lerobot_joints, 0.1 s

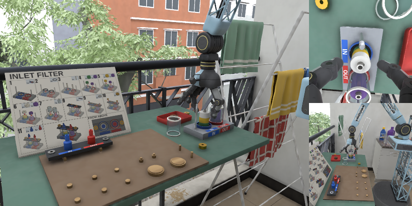R joints -5 39 1 117 -2 24 -1, 629 52 101, 0 -1 -100, 99 14 0, 69, tips 0 -47 176, 30 124 157, 0 45 178, -30 122 159. Torso joints 586. Base. Camera -64 698 386, 83 -48 -27, -50 -87 2
{"j1.pos": -4.9, "j2.pos": 39.4, "j3.pos": 0.6, "j4.pos": 117.3, "j5.pos": -1.6, "j6.pos": 23.5, "j7.pos": -1.2, "grip.pos": 45, "thumb_x.pos": 0.0, "thumb_y.pos": -47.3, "thumb_z.pos": 175.8, "index_x.pos": 30.3, "index_y.pos": 124.0, "index_z.pos": 157.4, "middle_x.pos": 0.0, "middle_y.pos": 44.8, "middle_z.pos": 178.1, "ring_x.pos": -30.3, "ring_y.pos": 122.2, "ring_z.pos": 159.3, "t1.pos": 585.7, "forward.pos": 0.0, "left.pos": 0.0, "turn_left.pos": 0.0}

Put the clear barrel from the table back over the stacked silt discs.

{"j1.pos": -4.8, "j2.pos": 35.6, "j3.pos": 0.7, "j4.pos": 117.5, "j5.pos": -1.6, "j6.pos": 27.1, "j7.pos": -1.3, "grip.pos": 46, "thumb_x.pos": 0.0, "thumb_y.pos": -47.8, "thumb_z.pos": 175.9, "index_x.pos": 30.3, "index_y.pos": 124.3, "index_z.pos": 157.1, "middle_x.pos": 0.0, "middle_y.pos": 45.2, "middle_z.pos": 178.1, "ring_x.pos": -30.3, "ring_y.pos": 126.2, "ring_z.pos": 156.3, "t1.pos": 585.9, "forward.pos": 0.0, "left.pos": 0.0, "turn_left.pos": 0.0}
